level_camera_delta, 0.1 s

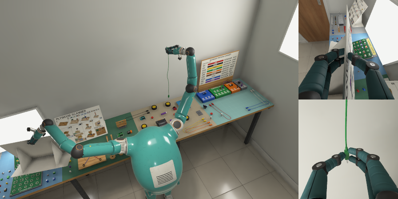R 94 769 1516, -68 20 71, -70 11 -70, 5, tips 0 -15 145, 12 8 146, -12 8 146. L -971 1089 865, -78 62 -11, -16 -2 99, 0, tips 0 5 145, 12 -11 145, -12 -6 145. Base. Camera 2305, -6 66 75, 100 8 0

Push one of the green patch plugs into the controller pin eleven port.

R500500500500500500495t500532481i500476487m500476486 L501499500t500475484i500522488m500529480 B499496500
